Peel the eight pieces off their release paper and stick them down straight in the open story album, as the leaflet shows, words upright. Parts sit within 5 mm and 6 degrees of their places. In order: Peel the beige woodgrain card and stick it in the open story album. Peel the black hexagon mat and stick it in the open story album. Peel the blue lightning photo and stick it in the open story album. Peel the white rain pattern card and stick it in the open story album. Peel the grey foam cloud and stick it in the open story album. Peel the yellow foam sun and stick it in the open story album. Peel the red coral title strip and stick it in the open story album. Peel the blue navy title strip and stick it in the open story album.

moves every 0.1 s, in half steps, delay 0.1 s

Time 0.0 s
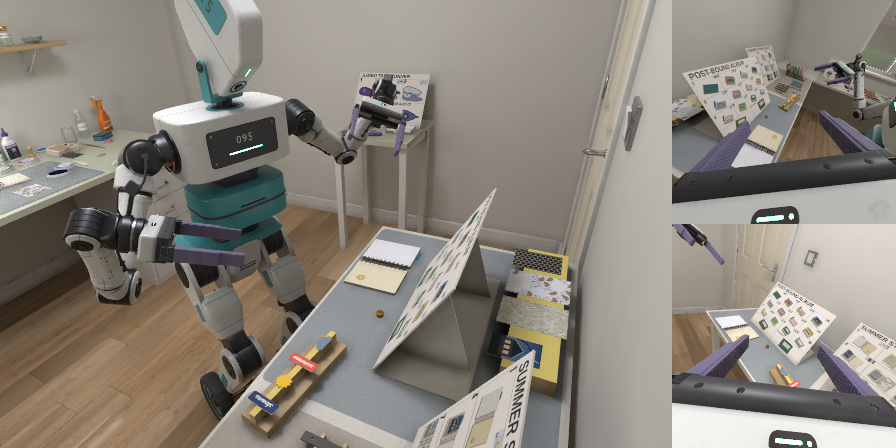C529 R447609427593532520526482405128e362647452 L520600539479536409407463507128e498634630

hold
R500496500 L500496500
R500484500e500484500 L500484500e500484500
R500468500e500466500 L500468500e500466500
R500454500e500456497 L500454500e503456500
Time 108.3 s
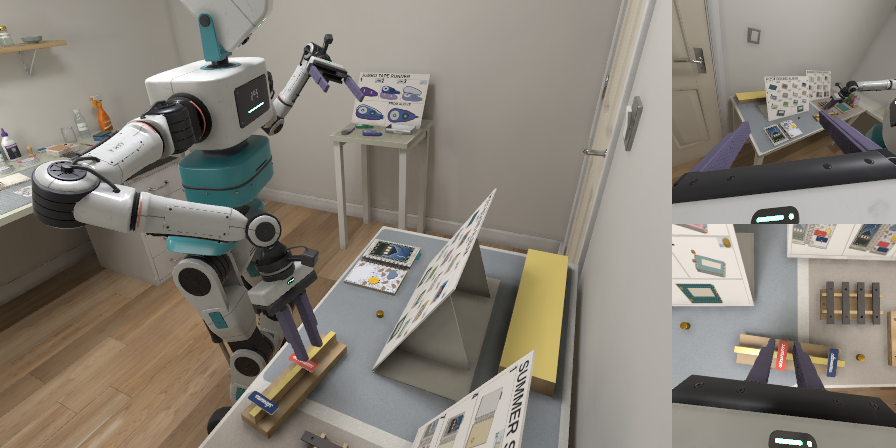C529 R478658402525595482441500419033e393564398 L502575593537535414421463451128e430609654

R500542500500502500500
R500532500
R500522500
hold
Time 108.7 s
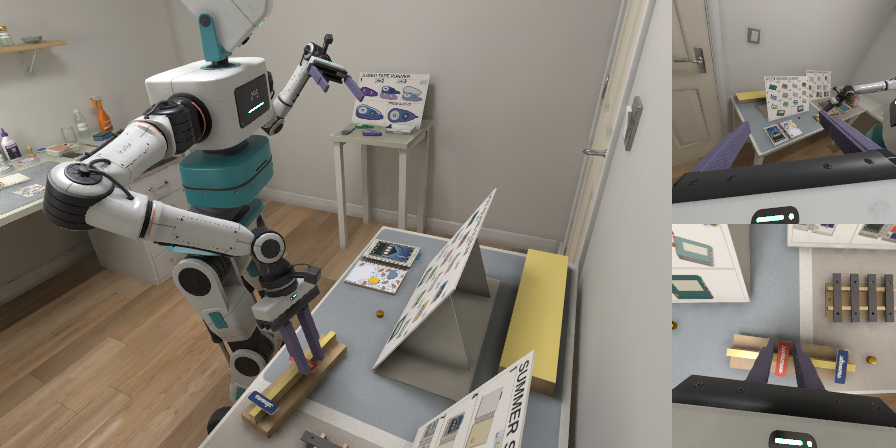C529 R478666402525595482441500420033e398564397 L502575593537536414421463451128e430609654

hold
hold
R500500500500500500483
hold
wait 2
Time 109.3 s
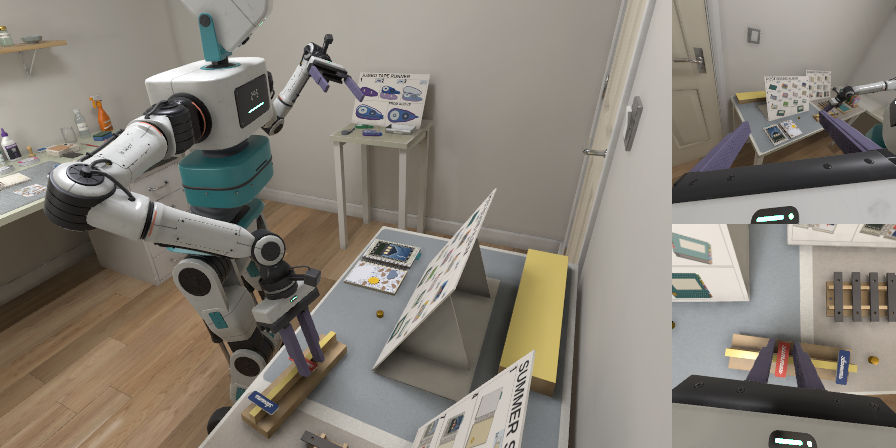C529 R478667402525595482441500420033e398564397 L502575593537536414421463451128e430609654

hold
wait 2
R500498500500500500496
hold
R501500498
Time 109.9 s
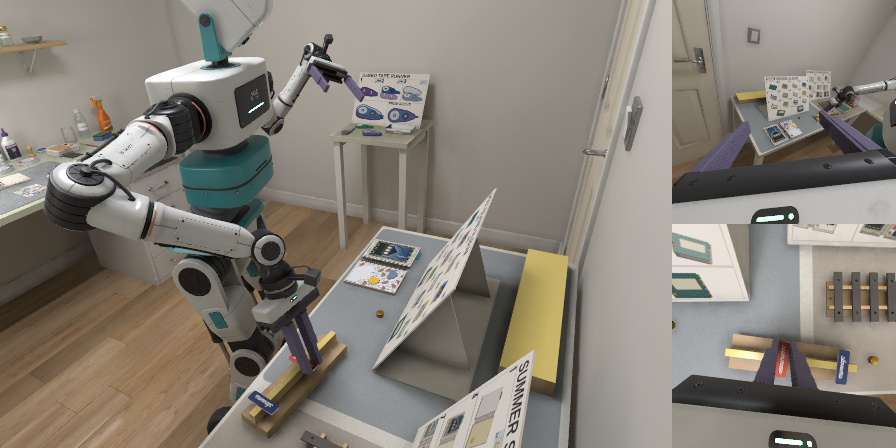C529 R478666402525595482441500420020e398564397 L502575593537536414421463451128e430609654

hold
hold
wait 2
R500496500
R499492502
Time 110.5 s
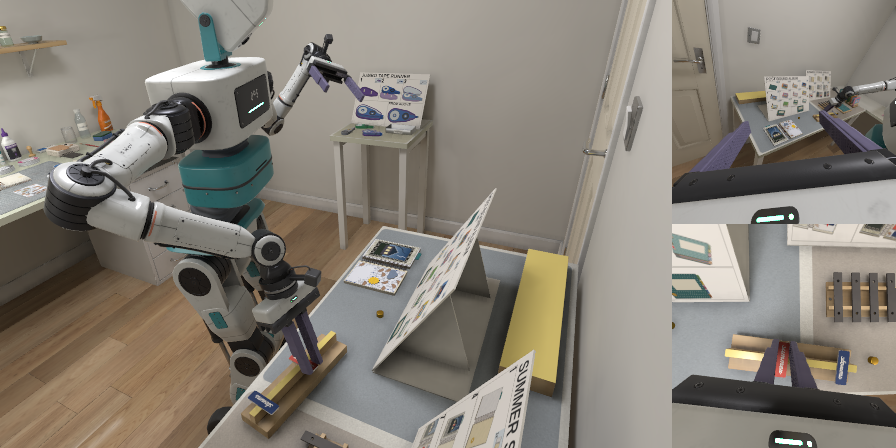C529 R478666402525595482441500420020e399564397 L502575593537536414421463451128e430609654

R501480506500496500500
R507468514500492500500
R513468534502482501500
R521474556502474501500
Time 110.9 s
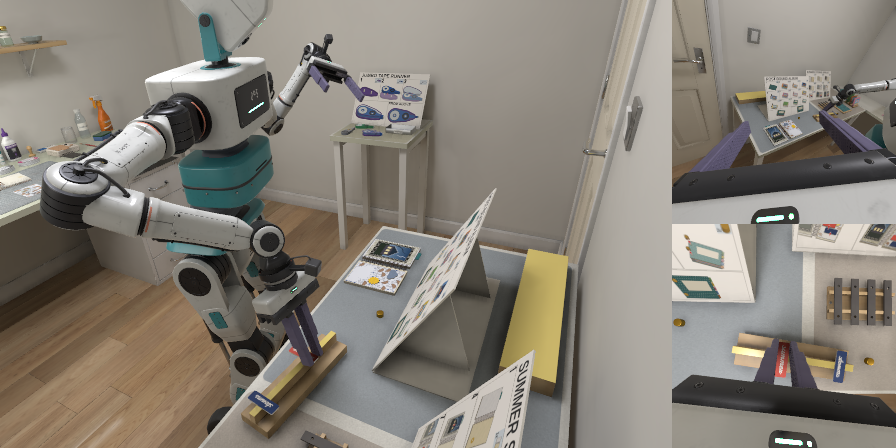C529 R479661404526595483444500417020e397564397 L502575593537535414421463451128e430609654

R528482570500468500500
R531490575500464500500
R530496574500462500500
R528500573501464498500
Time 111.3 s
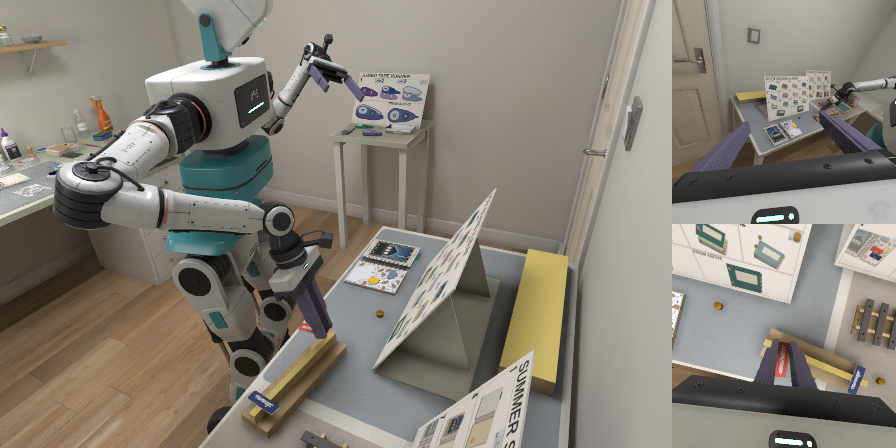C529 R485658420529595490467500406020e402564397 L502575593537536414421463451128e430609654

R527500571501464498500e548492498
R527500571500464500500e550494502
R526500569500464500500e547500503
R524504569502464501500e550500505
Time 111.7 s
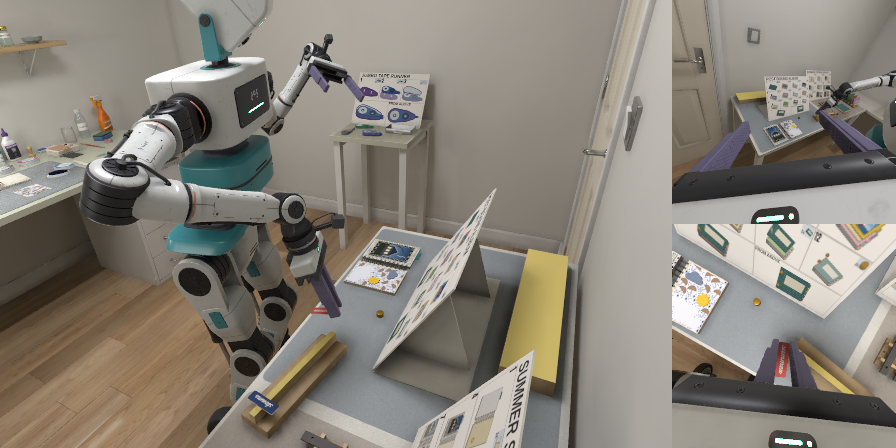C529 R491658435531595498494500400020e412563397 L502575593537536414421463451128e430609654

R525500567503464500500e550496508
R525500564501464498500
R523502566500464500500
R523502566500462500500
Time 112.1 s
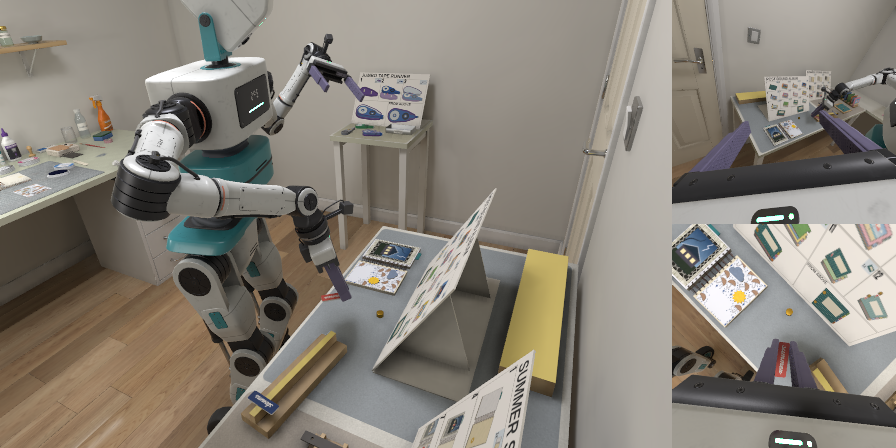C529 R496658450530595507521500402020e424563399 L502575593537536414421463451128e430609654

R523500566501462498500
R523500566501464498500
R522502568500464500500e561494524
R525502567500464500500
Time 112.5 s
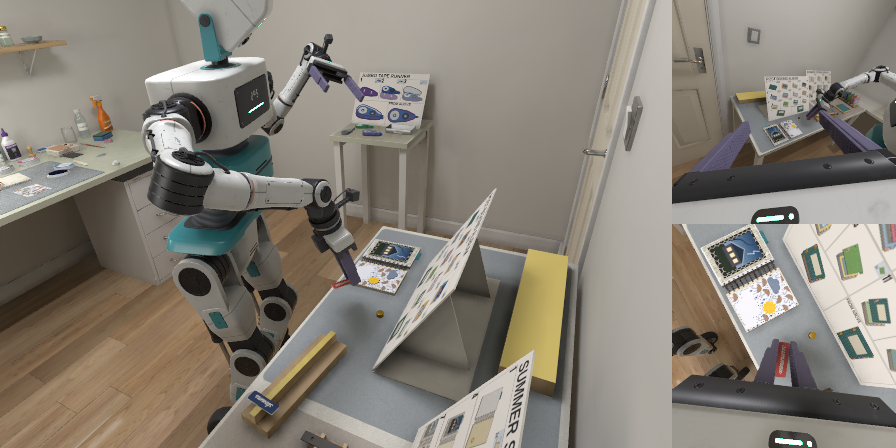C529 R501658464527595515548500412020e436564402 L502575593537536414421463451128e430609654

R525500567500464500500
R524500572502464501500
R524502572503464500500
R525502573501464498500
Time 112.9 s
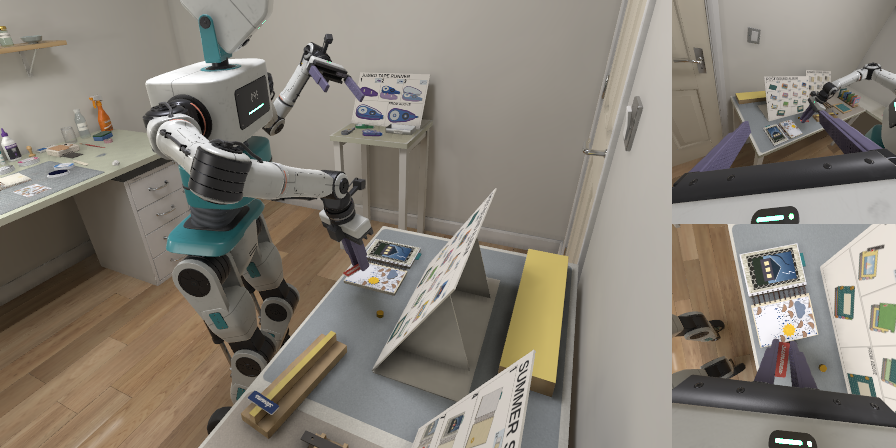C529 R507659480521595522570501429020e449563410 L502574593537536414421463451128e430609654

R527504574501466498500e557500547
R524510572500466500500e554504550
R519516555500472500500
R512518539500480500500
